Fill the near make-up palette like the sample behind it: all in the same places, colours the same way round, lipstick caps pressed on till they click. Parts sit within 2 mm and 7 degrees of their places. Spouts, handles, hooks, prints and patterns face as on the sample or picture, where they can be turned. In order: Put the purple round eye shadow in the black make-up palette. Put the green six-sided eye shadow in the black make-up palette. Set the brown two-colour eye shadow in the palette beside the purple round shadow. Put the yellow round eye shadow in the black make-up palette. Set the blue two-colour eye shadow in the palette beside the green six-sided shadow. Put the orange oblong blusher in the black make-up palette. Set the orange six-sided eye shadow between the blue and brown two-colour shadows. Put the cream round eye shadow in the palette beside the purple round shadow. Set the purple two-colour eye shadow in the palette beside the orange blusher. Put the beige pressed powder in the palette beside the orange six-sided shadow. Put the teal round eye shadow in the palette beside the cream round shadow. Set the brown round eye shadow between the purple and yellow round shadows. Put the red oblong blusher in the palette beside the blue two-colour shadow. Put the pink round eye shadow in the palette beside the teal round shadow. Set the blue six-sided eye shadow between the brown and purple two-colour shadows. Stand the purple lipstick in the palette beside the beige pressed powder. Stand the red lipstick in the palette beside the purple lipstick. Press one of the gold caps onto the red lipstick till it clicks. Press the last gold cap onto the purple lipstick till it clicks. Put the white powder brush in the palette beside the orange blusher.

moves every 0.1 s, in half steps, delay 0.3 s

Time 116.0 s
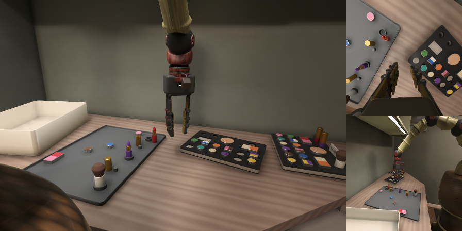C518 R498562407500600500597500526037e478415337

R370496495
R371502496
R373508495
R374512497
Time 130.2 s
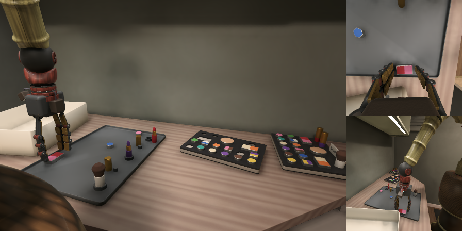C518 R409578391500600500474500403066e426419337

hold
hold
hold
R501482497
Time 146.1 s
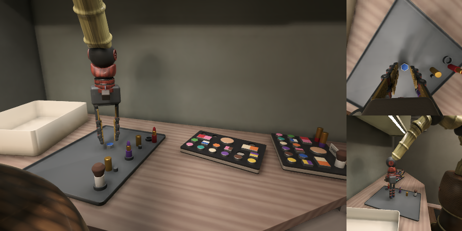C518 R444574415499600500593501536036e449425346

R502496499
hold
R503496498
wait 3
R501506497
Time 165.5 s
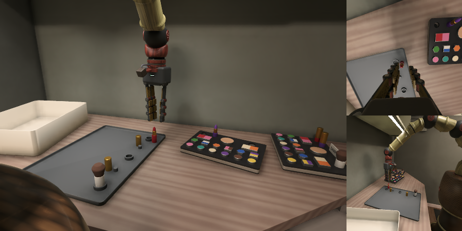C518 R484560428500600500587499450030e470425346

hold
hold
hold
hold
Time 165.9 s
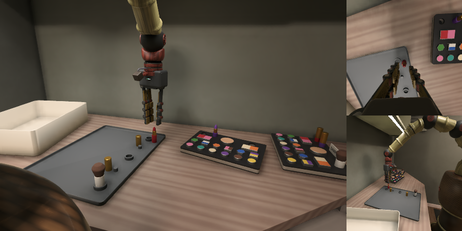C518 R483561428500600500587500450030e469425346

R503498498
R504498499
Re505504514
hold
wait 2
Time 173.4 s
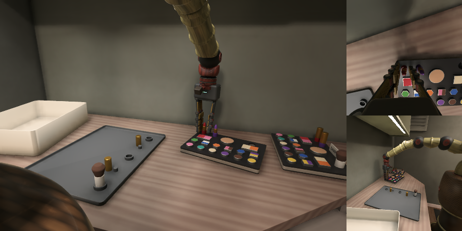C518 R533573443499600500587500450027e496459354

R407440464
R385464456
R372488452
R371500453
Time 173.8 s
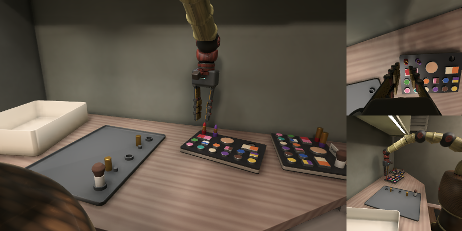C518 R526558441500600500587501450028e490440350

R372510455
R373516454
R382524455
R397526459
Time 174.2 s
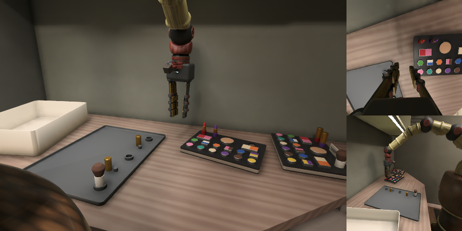C518 R500556431500600500587500450031e476425346

R419528466
R441530475
R464526486
R482520491
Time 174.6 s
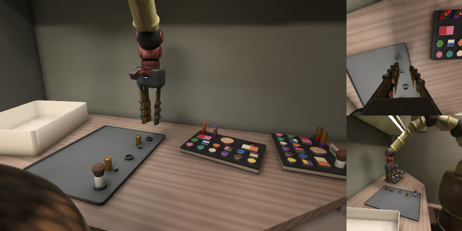C518 R476562422500600500587500450031e465421344

R494510495
hold
hold
hold
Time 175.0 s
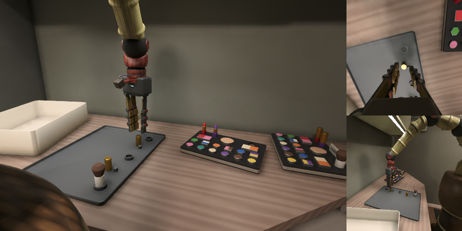C518 R469567420500600500587500450031e463423346

R502498499
R502508499
R502520499
R502532499
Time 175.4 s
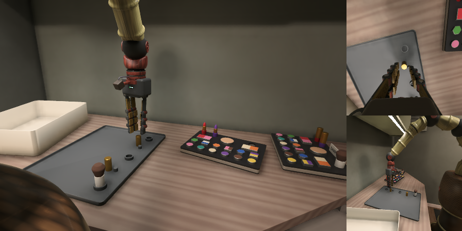C518 R469568420500600500587500450031e463423346

R501536497
R501530494
R501518497502498499469
R501508497
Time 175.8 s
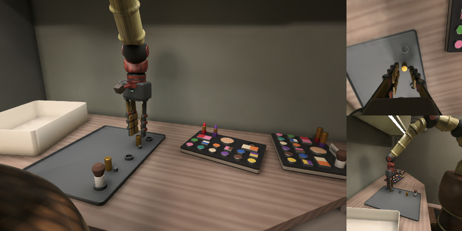C518 R469573420500600499587500450031e463428348

R501502497
Re506508515
hold
hold
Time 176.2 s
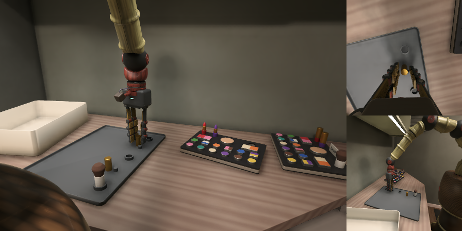C518 R469577420500600500587500451030e463430349

hold
hold
R501484497
R503470498
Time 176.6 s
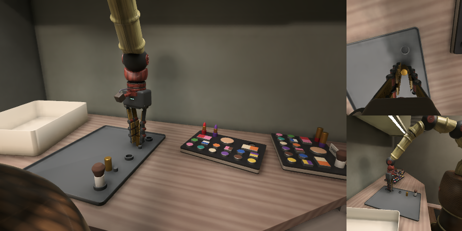C518 R469577420500600500587500451018e463430349

R521456505
R544450511
R570450520
R586456526
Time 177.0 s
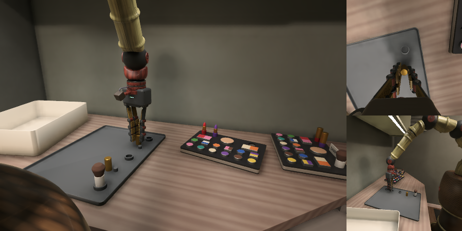C518 R470574420500600500587500451017e463427348

R601462530
R607462536500502500500
R611464535
R611466535
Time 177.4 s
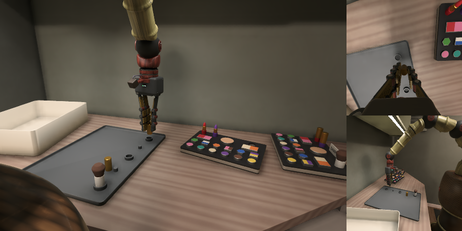C518 R484565425500600500587500451017e472426347

R611472535
R611478535
R604486531
R591492527
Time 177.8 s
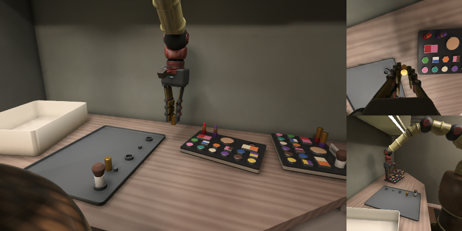C518 R507558434499600499587500450017e484433349

R570500520
R551506514
R529512507
R514510503
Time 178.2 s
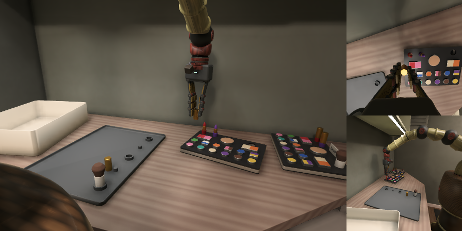C518 R528557441499600499587501450017e494445351

hold
R499500496
hold
hold
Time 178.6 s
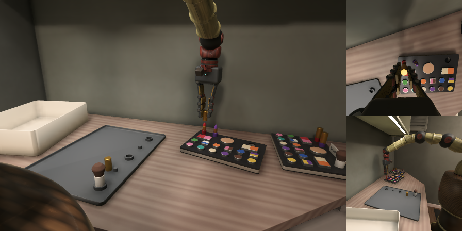C518 R533559443500600500587500450017e496451352

R499500496
R499504496
R498506497
R498508497
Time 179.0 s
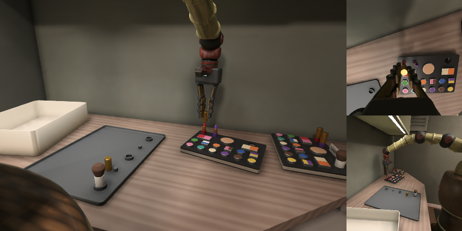C518 R533559443500600500587500450017e496451352

R498508497
R499508496
R499508496
R499508496
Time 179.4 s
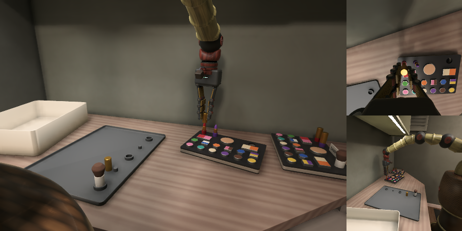C518 R533562443500600500587500450017e496452353

R499508496
R499506496
R499504496
R499504496
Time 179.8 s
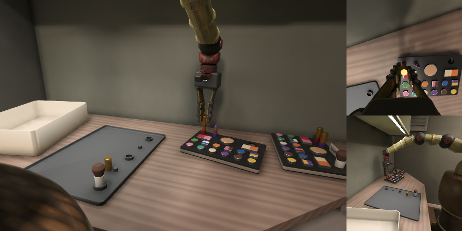C518 R533564443500600500587500450017e496454353

R499504496
R499506496
hold
R499504496
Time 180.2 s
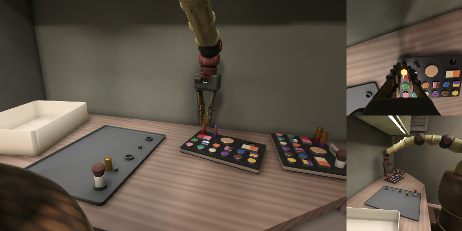C518 R533566443500600500587500450017e496454353

hold
hold
hold
hold
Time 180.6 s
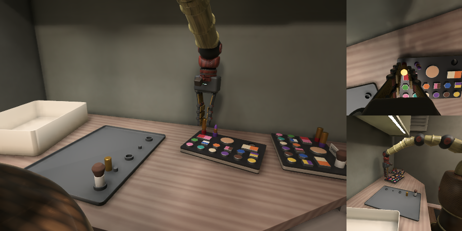C518 R533567443500600500587500450017e496455353

R499494496
hold
hold
R498496494
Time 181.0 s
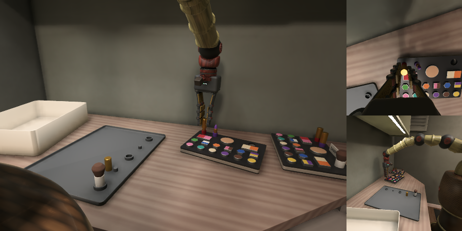C518 R533567443500600500587500450017e496455353

hold
R499496496
R501498497
R501506497
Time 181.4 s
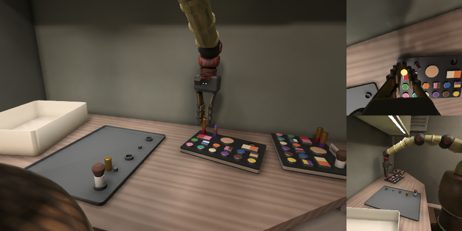C518 R533567443500600500587500450017e496454353

R499514496
R497520492
R498522489
R496526488
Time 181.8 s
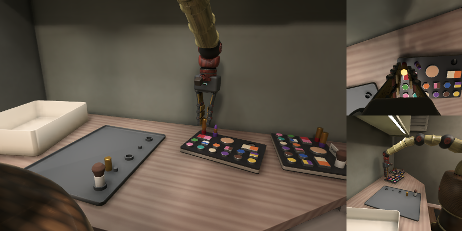C518 R533568443500600500587500450017e496456353

R495532486
R495536486
R495538486
R495538486
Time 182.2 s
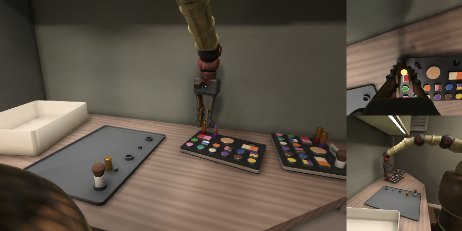C518 R533569443500600501587500450017e496456353

hold
hold
R496518491
R498500494
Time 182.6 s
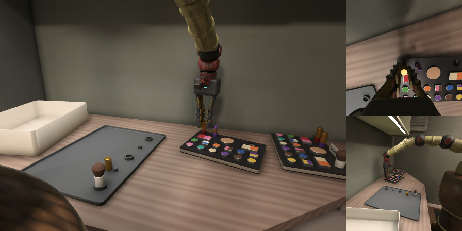C518 R533570443500600501587500450017e496458354

R499490496
R498484494
R497482492
hold
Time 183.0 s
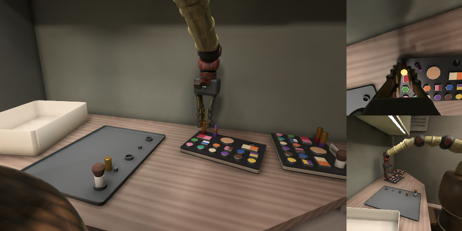C518 R533570443500600500587500450017e496458354

hold
hold
hold
R499504496
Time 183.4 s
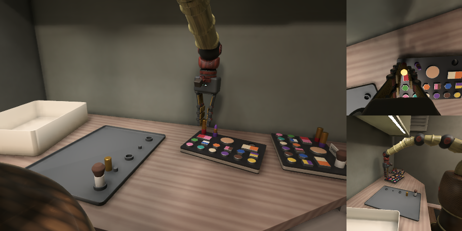C518 R533568443500600500587500450017e496455353

R499508496
R498508494
R498504494
hold
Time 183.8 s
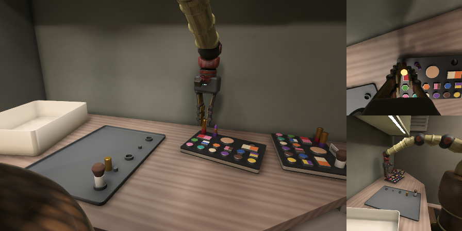C518 R533568443500600500587500450017e496456353

hold
R498498494498500501510
hold
hold
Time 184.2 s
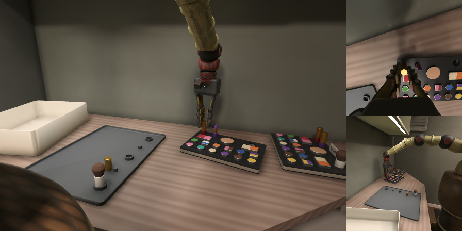C518 R533569443500600500587500450017e496456353

hold
hold
hold
R502496499
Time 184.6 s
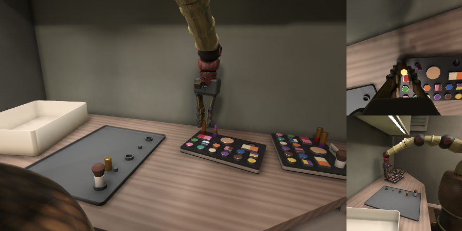C518 R533570443500600500587500450019e496456353

hold
hold
hold
hold
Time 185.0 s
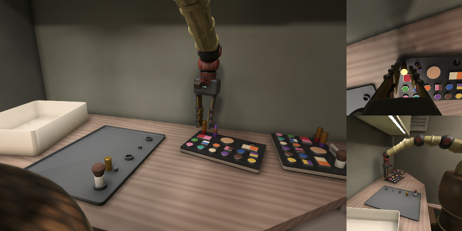C518 R533570443500600500587500450027e496457353

hold
hold
R498498497
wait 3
R501482494
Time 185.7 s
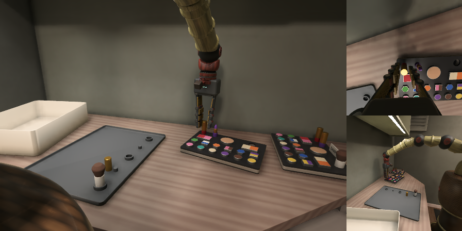C518 R533570443500600500587500450027e496457353

R501464494
R499438496
R494424492500500500504
R466434472
R438456448
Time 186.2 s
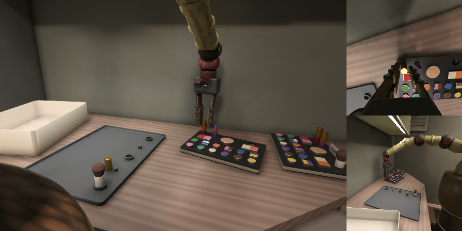C518 R533566443500600500587500450027e496453352

R410476426
R399484417
R390494411
R391500412
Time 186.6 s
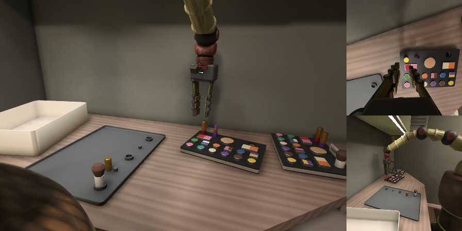C518 R524555436500600500587500450031e489433347

R391506412
R391508412
R392508409
R393510411
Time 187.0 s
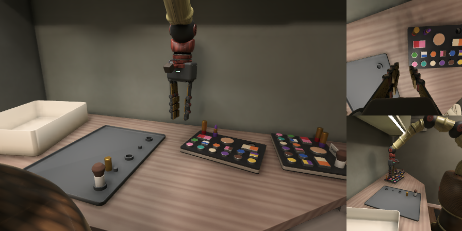C518 R502554418500600500587500450031e478416338

R393514411
R393520411
R401522420
R412524429
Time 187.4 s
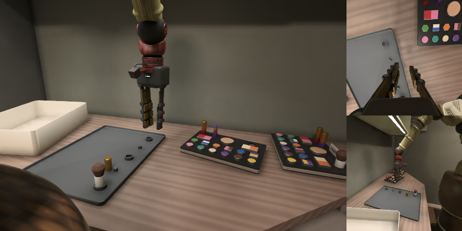C518 R480557400501600500587500450031e466407331

R432524443499500503500
R451526456
R471524472
R484518484
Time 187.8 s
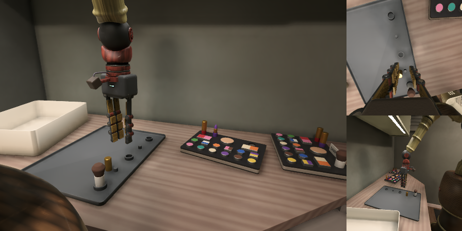C518 R460562384501600500587499450031e456404328

R494510492
hold
hold
hold
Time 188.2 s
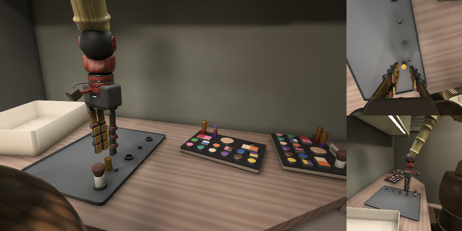C518 R454567379500600500587500450031e454406329

hold
hold
R503496501
hold
hold
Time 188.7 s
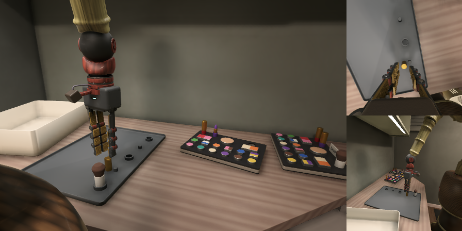C518 R454568379500600500587500450031e454406329

hold
R501510497
R501522497
R501534497
R500536500
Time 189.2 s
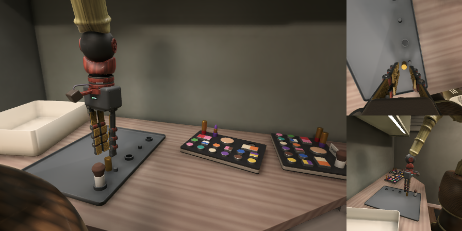C518 R454568379500600500587500450031e454406329

R501530497
R501518497502500499468
R502508496
hold
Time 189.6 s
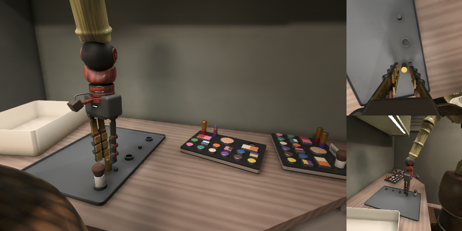C518 R454575379500600499587500450031e454412333

R502498499
hold
Re504498519
R501496497
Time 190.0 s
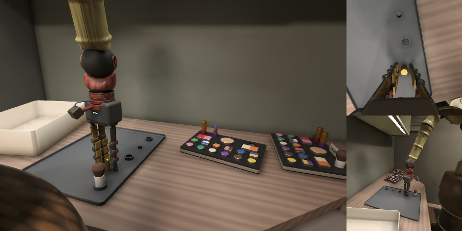C518 R454577379500600500587500450029e454413334

hold
hold
hold
hold
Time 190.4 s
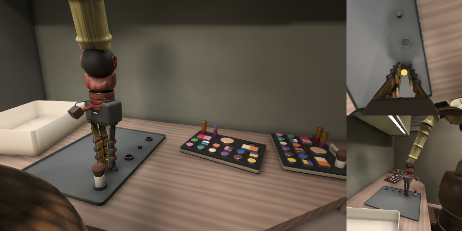C518 R454577379500600500587500450018e454413335

R501484497
R506468501
R525456512
R550454526
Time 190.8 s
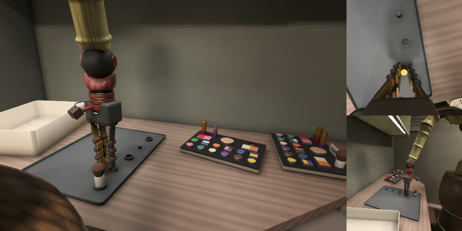C518 R454577379500600500587500450017e454412335

R574458544
R593462555
R605466564500500500500
R611466567
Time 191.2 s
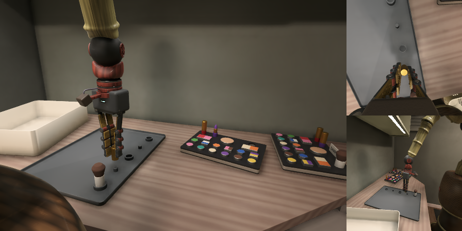C518 R463568384500600500587500450017e460408332

R614468567
R615470569
R614474570
R614478570
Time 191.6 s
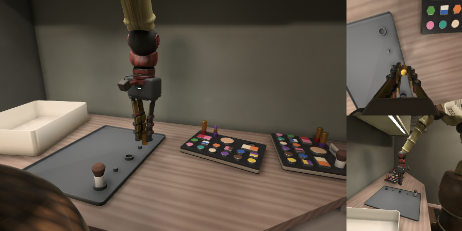C518 R485562399499600499587501450017e472411334

R615480569
R615482569
R615484569
R614488567
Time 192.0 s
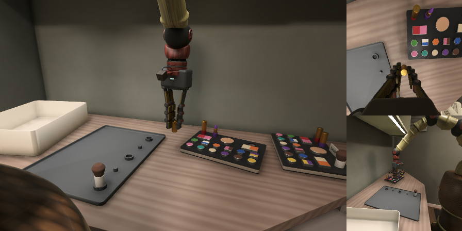C518 R508558415499600499587501450017e483419339

R604492562
R591498554
R573506542
R552512530
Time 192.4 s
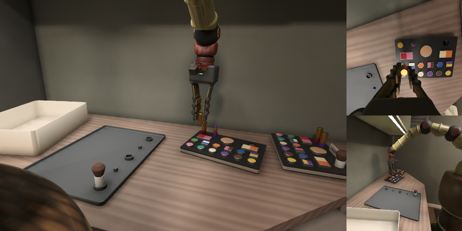C518 R531556429499600499587501450017e495434345

R529512517
R512510506
R502504499
hold
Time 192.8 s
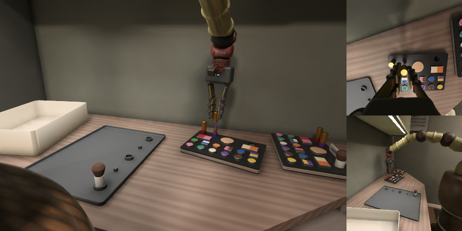C518 R543558437499600499587501450017e501448349

R499496498
hold
hold
R499500498
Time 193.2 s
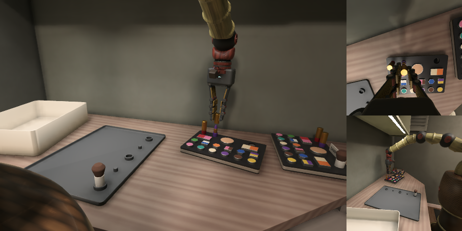C518 R544559437500600500587500450017e501449349

R498506497
R498508497
R498508497
R498508497
